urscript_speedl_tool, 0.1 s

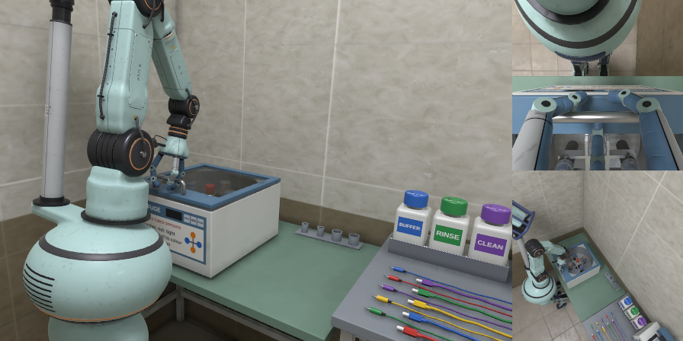R -264 325 1085, -17 95 -26, -47 15 87, 36, tips 0 -26 146, 23 13 147, -22 13 147. Base. Camera 1296, 1 24 97, 100 -4 0

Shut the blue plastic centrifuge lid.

speedl(in_tool([-0.007, 0.004, 0.025, 0.00, 0.00, 0.00]), a=5)
rq_move(190)
set_thumb([0.000, 0.000, 0.000])
set_index([0.000, 0.000, 0.000])
set_middle([0.000, 0.000, 0.000])
set_base([0.000, 0.000, 0.00])
